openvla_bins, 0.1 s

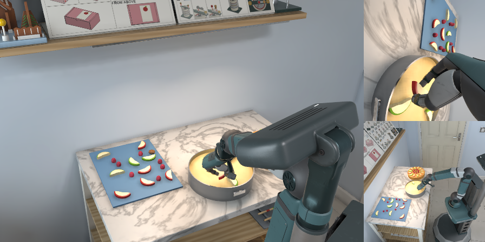R 137 185 1282, 41 53 74, -87 -1 49, 10, tips 15 28 124, 16 62 125, 7 44 69. Base. Camera 894, 1 -87 -50

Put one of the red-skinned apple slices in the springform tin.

127 133 131 128 127 128 0 128 128 128 128 128 128 128 128 128 128 128 128
